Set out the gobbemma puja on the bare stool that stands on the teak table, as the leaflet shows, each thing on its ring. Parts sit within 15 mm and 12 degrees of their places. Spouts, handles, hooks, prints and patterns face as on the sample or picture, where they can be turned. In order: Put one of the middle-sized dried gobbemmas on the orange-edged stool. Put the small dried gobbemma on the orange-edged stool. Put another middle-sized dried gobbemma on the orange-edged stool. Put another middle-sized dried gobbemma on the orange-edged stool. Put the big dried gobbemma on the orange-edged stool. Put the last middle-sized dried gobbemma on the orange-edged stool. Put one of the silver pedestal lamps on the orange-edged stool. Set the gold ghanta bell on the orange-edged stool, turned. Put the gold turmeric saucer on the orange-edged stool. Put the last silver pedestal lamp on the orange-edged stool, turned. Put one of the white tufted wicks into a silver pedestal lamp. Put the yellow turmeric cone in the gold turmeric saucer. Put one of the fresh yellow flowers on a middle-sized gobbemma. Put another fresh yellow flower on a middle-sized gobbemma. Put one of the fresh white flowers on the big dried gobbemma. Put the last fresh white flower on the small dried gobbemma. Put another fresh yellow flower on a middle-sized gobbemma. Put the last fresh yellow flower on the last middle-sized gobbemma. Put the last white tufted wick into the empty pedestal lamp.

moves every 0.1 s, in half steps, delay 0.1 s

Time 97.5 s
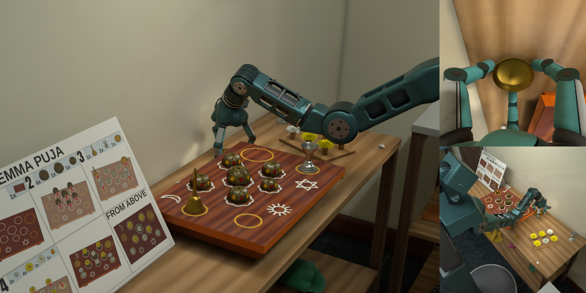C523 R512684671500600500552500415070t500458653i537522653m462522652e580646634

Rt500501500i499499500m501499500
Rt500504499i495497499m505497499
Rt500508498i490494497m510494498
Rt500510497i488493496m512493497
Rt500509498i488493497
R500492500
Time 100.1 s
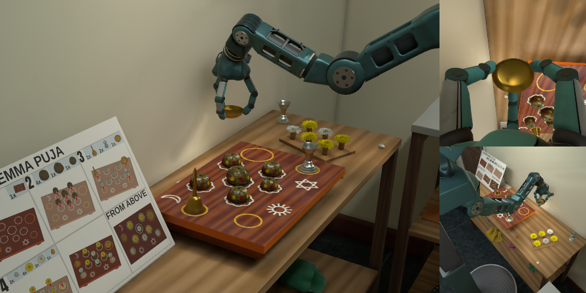C523 R512652671500600500552500415065t500460652i536520652m464521652e580613634

R502492499
R504490492
R513498478
R525510459
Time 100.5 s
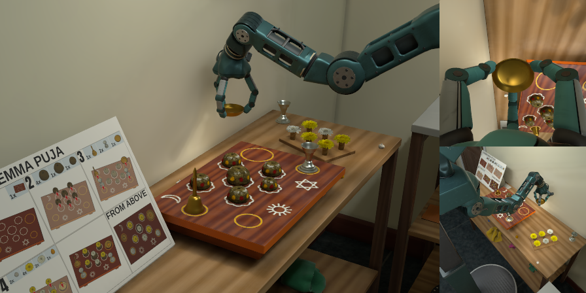C523 R512651670500600500552500415065t500460652i536520652m464521652e580614633

R534518442500498500500
R541524428
R545526422499498498500
R545526422499496498500
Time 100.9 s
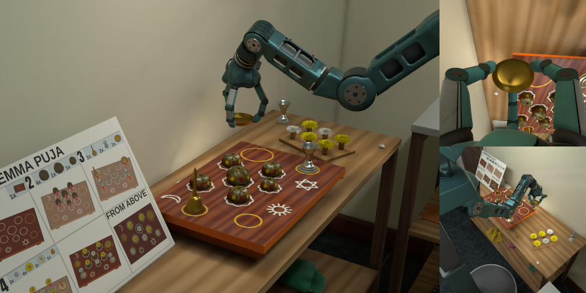C523 R519654658500600501553501415065t500460652i536520652m464521652e587623626

R540530433
R532532446
R519528466
R508522484
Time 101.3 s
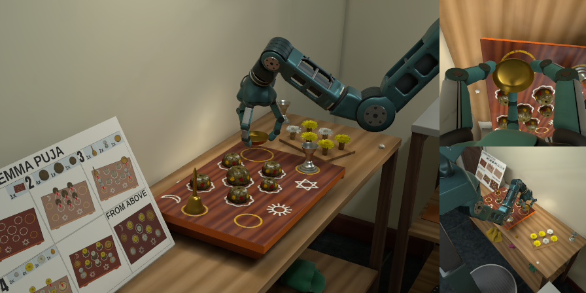C523 R528661643500600500554500416065t500460652i536520652m464521652e596632618

R502512496
hold
hold
hold
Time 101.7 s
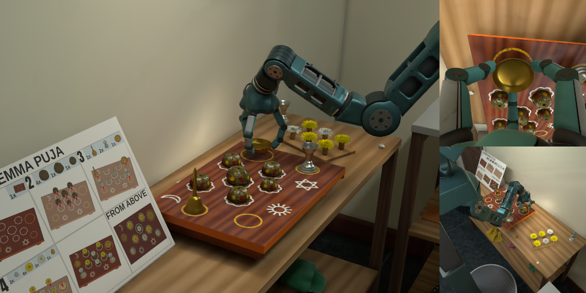C523 R529664641500600500554500416065t500460652i536520652m464521652e598633617

R501508502
R500516503
R500518503
R501516502t500506498i492495498m508496498
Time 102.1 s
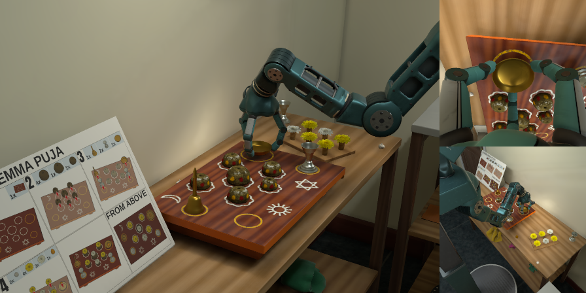C523 R529666642500600500554500416065t500460652i536520652m464521652e598634617

R500510500t500502500i497498500m503498500
R500504500t500499500i501500500m499500500
Rt500499500m499501500
Rt500498500i501501500m498501500
Rt500498500i502501500m498501500
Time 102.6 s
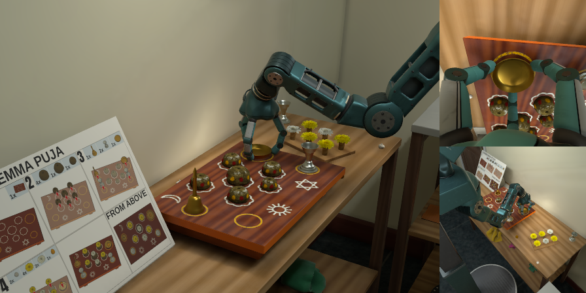C523 R529668642500600500554500416069t500458652i537521652m462522652e599634617

Rt500495500i505503500m496502500
Rt500495500i504502500
hold
hold
hold
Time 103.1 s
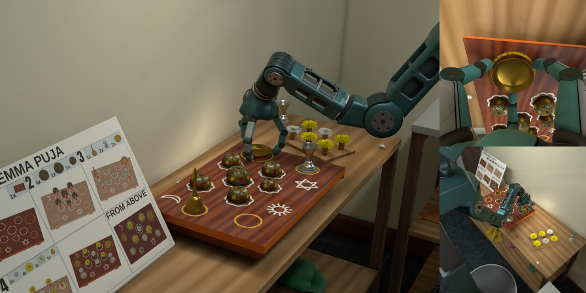C523 R529668642500600500554500416079t500453652i541524652m459524652e599634617

hold
R500486500
R500472503
R504462519
R511458542t500503500i498499500m502499500
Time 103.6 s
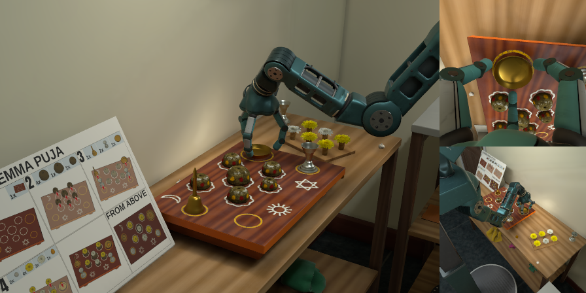C523 R529664642500600500554500416079t500452652i541524652m459524652e598634617

R518462569500502500500t500508500i493496500m507496500
R524468589500506500500t500501500i498499500m502499500
R525470598500510500500t500505499i493496499m507496499
R526472600500512500500t500504500i497498500m503498500
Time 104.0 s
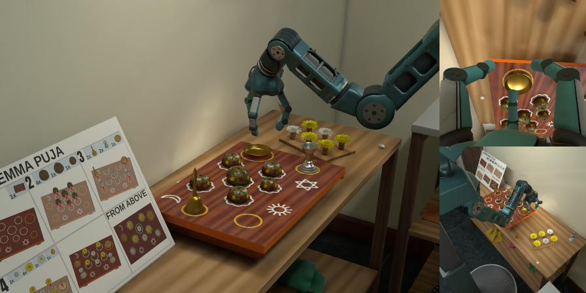C523 R533656659500600500552500414070t500457652i537522652m462522652e597632624

R526472600500512500500i496498500m504498500
R526472600500512500500t500504500i497498500m503498500
R526470600502512499500i496498500m504498500
R526472600502510499500i499499500m501499500
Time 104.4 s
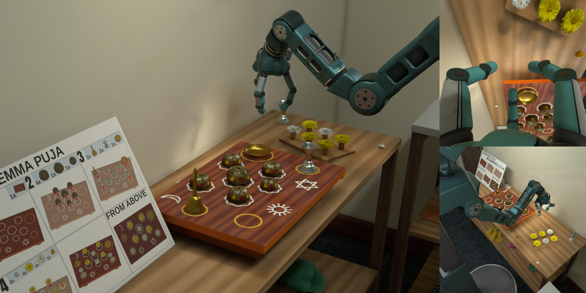C523 R539650681500600499543499410059t500462652i533519652m467519652e596627636

R525472598501510502500t500502500i497498500m503498500
R526472600501512502500t500500501i501500500m500500501
R526470600500512500500
R526470600500512500500m499501500
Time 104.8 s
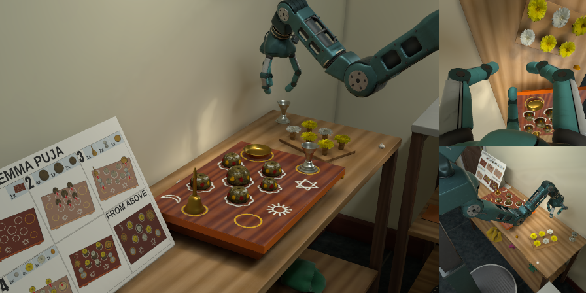C523 R545644703500600499536499407056t500463653i531518652m469518653e595620648

R525472598503512500500
R525472598503512500500
R526470600500510500500
R527472597500510500500
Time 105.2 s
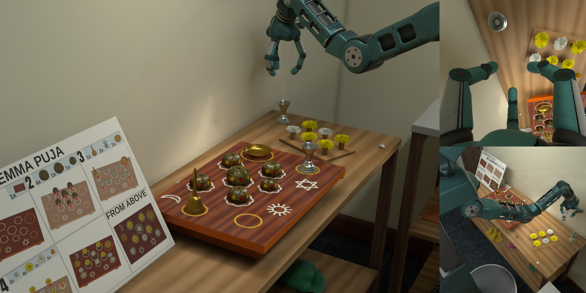C523 R551637728500600499526499404057t500463653i532518652m468518652e596605665

R524478587
R519488573503504500500
R513502548
R505512524
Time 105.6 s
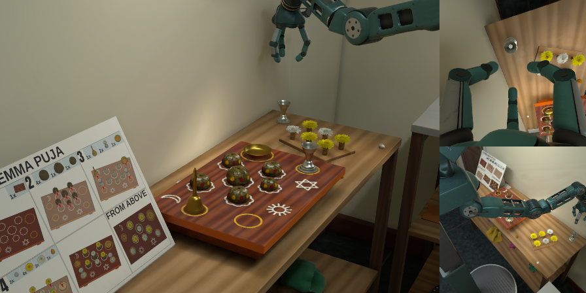C523 R556634743500600499523499403057t500463653i532518652m468518652e597594674

R502510509
R498504501
hold
hold
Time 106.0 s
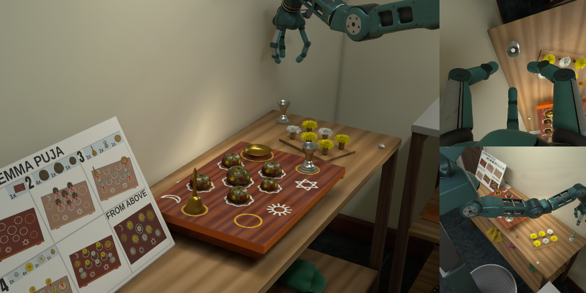C523 R556636745500600500523500403057t500463653i532518652m468518652e597592675

hold
R500508500e500508500
R500520500e500522500
R500534500e500536500
R500546500e500544500
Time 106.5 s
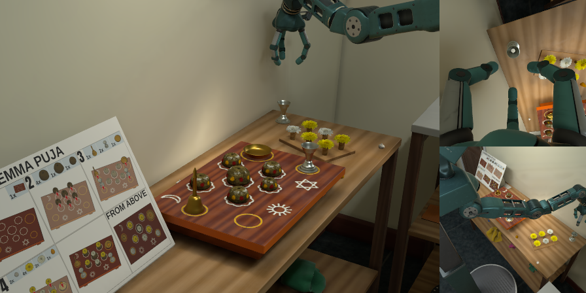C523 R556639745500600500523500403057t500463653i532518652m468518652e597597675

R500554500e502548499
R500552500e502546499
R500544500e500542500
R500540500e500542500
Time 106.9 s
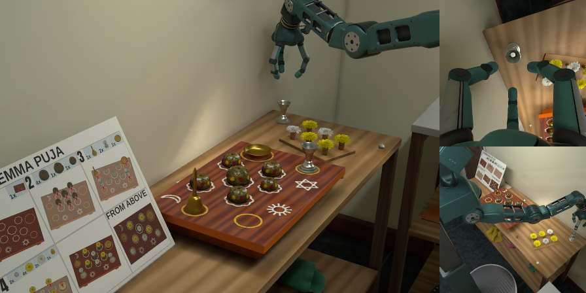C523 R556649745500600500523500403057t500463653i532518652m468518652e597605675

R500540500e500542500
R500540500e500542500
R500540500e500542500
R500542500e500542500
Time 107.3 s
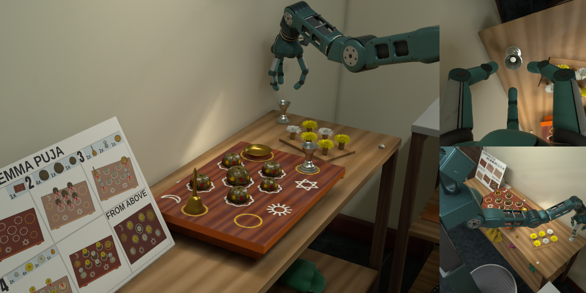C523 R556658745500600500523500403057t500463653i532518652m468518652e597614675

R500538500e500540500
R500528500e498536501
R500514500e498524501
hold
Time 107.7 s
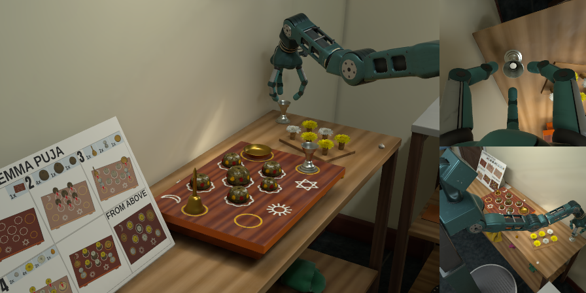C523 R556666745500600500523500403057t500463653i532518652m468518652e597623675

hold
hold
hold
R500504500
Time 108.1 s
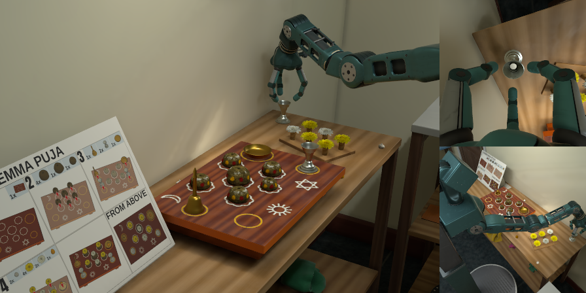C523 R556667745500600500523500403057t500463653i532518652m468518652e597624675

R500508500
R502514499t500504499i498499500m502499500
R503522500t500506499i496498500m504498500
R501528502t500506500m504498500
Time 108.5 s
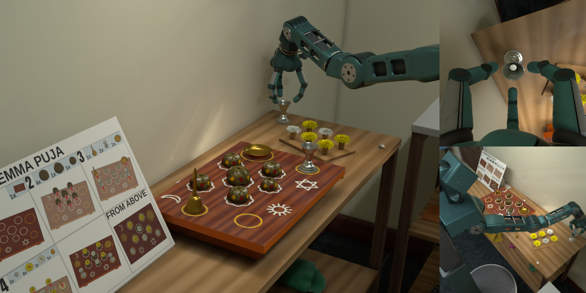C523 R556669745500600500523500403055t500465652i531518652m469518652e598625675

R500524500t500504500i496498500m504498500
R500516500t500504500i496498500m504498500
R500508500t500505500i496498500m504498500
R502504499t500505500i496498500m504498500
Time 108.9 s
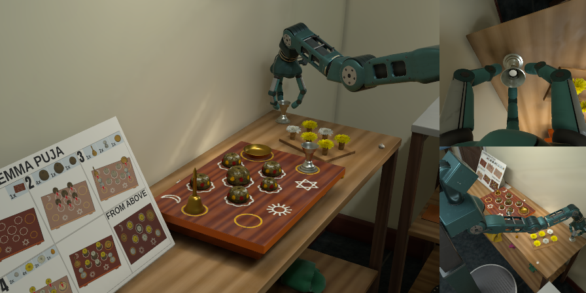C523 R556673745500600500523500403045t500470652i527516652m473516652e598626674

Rt500505500i496498500m504498500
R500502500t500505500i496498500m504498500
Rt500505500i496498500m504498500
Rt500505500i496498500m504498500
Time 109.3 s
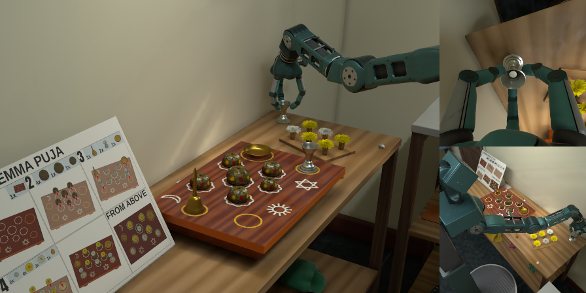C523 R557674745500600500523500403034t500477652i523513652m478513652e598627674

R500496500t500501500i500500501m501500500
R499486498t500503498i496498498m505497498
R496474495t500506497i491495496m509495496
R488460477t500509496i488493494m512493494
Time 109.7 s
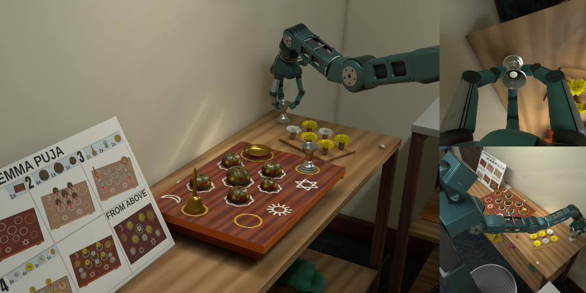C523 R556673745500600500523500403031t500479653i522512653m479512653e598626674

R476450453500498500500i490494495m511494495
R463458430500494500500
R454470414500492500500i491495496
R449482408499488498500
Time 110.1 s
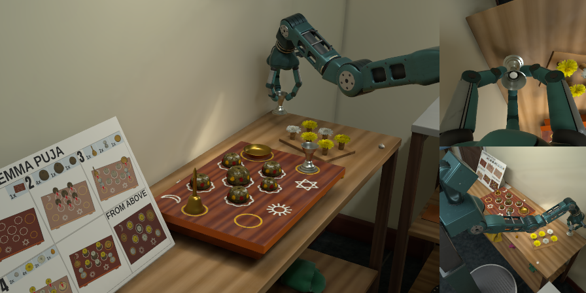C523 R551663735499600501525501403027t500480652i520511651m480511652e595629670

R448484406499484498500
R448484406499482498500
R448484406497480500500
R450484405498478501500
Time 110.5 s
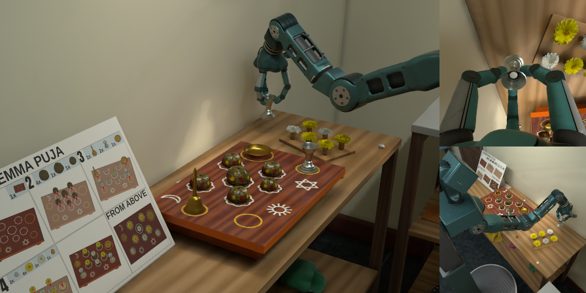C523 R540660715500600501535501406027t500480652i520511652m480511652e588635660

R451486407500478500500
R449484408500478500500
R448484406497480500500
R450484405497480500500
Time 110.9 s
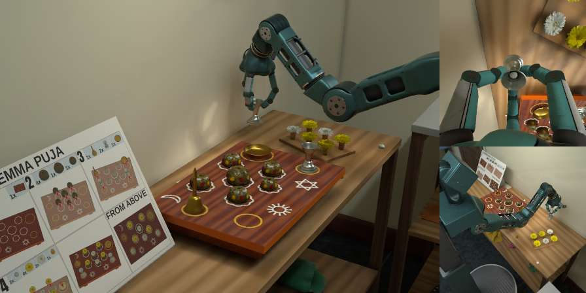C523 R528656691500600501552501415027t500480652i520511652m480511652e581638647

R453484406500478500500
R459484404500478500500
R465484402500478500500
R468484399498478501500
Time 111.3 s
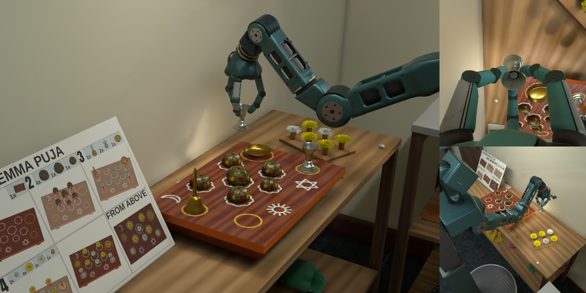C523 R519653673500600500564500423027t500480652i520511652m480511652e576637639

R472484399498478501500
R480482395500478500500
R484482395499478498500
R492484394499478498500
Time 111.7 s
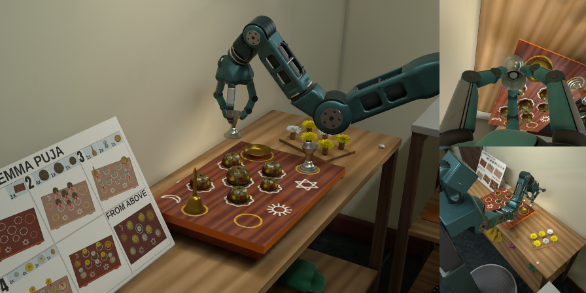C523 R513649650500600501576501435027t500480652i520511652m480511652e572637627

R496484394500478500500
R502484394498480501500
R507484395497480500500
R510484396499478498500
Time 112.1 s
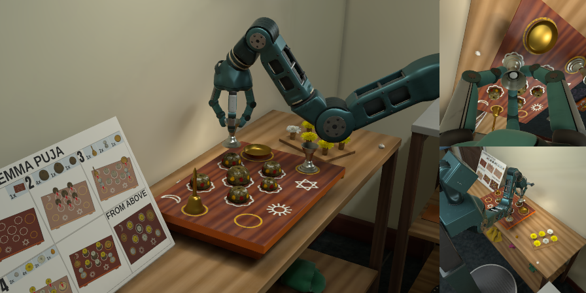C523 R512645624500600500587500450027t500480652i520511652m480511652e570637611

R512484394500478500500
R512484394500478500500
R512484394500478500500
R512484394500478500500
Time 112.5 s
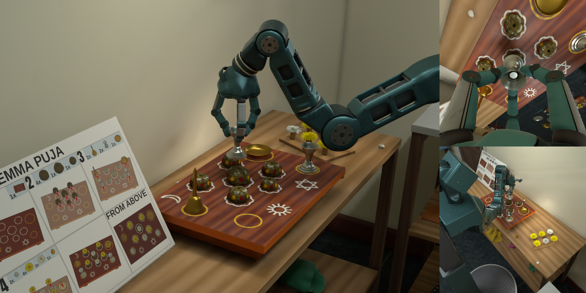C523 R514642603500600500593500463027t500480652i520511652m480511652e571637601

R512486394499478498500
R512492394497480500500
R512500394498482501500
R511514397500486500500
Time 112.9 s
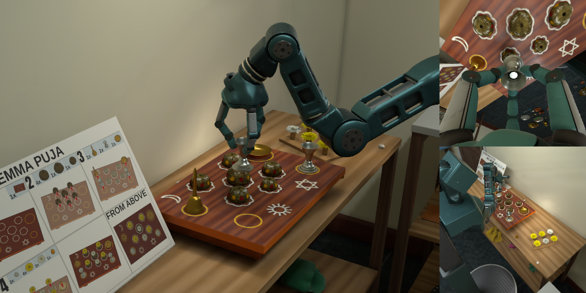C523 R516640580500600500598500479027t500480652i520511652m480511652e572634588

R509528404500490500500
R507546425500494500500
R505558449497496500500
R504552475
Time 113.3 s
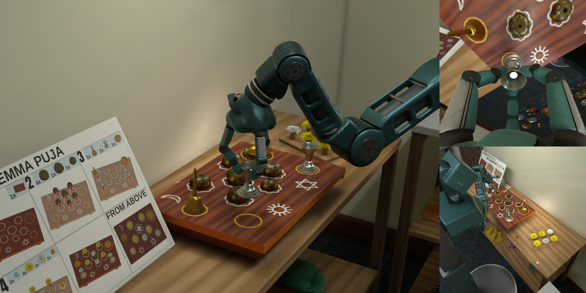C523 R518646559500600501599500487027t500480652i520511651m480511652e577636577

R501536492
R502518499
R500504500
hold
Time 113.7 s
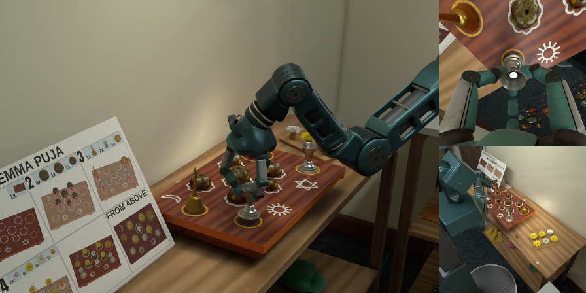C523 R519654556500600500599500488027t500480652i520511652m480511652e580640577

hold
R501508502
R501516502
R498518501
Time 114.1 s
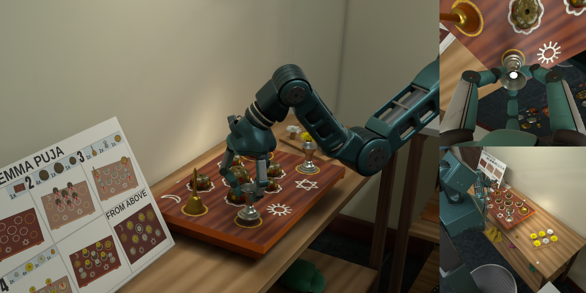C523 R519655556500600500599500488027t500480652i520511652m480511652e581641577

R498516501t500506498i493496497m507495497
R500510500t500502499i498498499m502498499
Rt500499500i501500500m499500500
Rt500498500i501501500m499501500
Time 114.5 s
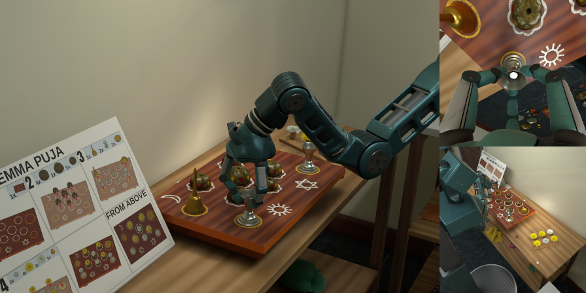C523 R519658556500600499599500488028t500480652i520512652m480512652e581642578

Rt500498500i502501500m498501500
Rt500498500i502501500m498501500
Rt500493500i505503500m495503500
Rt500489500i509505500m492505500
Rt500490500i507504500
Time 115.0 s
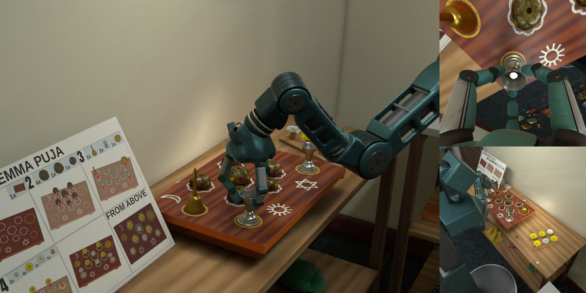C523 R519658556500600500599500488039t500473652i524514652m476514652e582642578

hold
hold
hold
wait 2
R500488500
